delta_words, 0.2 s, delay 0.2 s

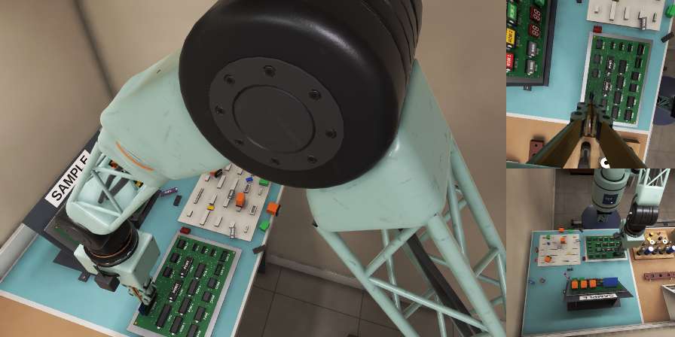R -254 825 308, 0 100 -1, 95 0 -31, 0. Camera 907, -1 77 64, 100 1 0

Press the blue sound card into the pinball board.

R left 1 down 5 tipaway 0 open 1
